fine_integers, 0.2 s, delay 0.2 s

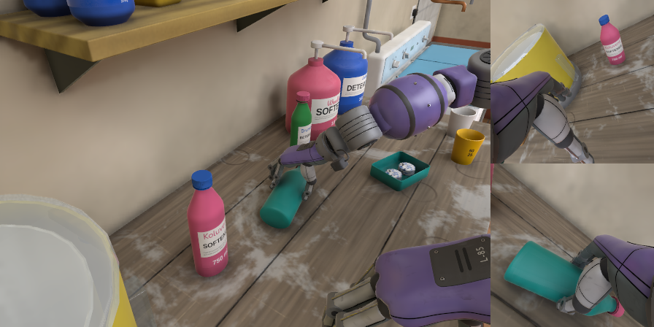R 643 -307 44, 10 -3 -99, 96 -25 10, 64, tips 16 13 125, 21 91 128, 4 92 125, -13 93 122. L 476 128 234, 0 0 -100, -100 0 0, 96, tips 15 12 123, 21 -106 124, 4 -106 125, -13 -107 122. Camera 558 337 547, 24 -80 -55, -96 -27 -3
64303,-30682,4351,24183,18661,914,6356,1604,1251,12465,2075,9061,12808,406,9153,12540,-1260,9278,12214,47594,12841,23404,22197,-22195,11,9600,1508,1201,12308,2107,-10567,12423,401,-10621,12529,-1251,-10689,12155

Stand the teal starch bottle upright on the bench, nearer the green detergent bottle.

60719,-28640,4475,25758,16378,762,4852,1702,4740,11608,2074,7949,12874,393,7755,12433,-1230,8899,12242,47556,12862,23405,22201,-22199,21,9600,1508,1201,12308,2107,-10567,12423,401,-10621,12529,-1251,-10689,12155
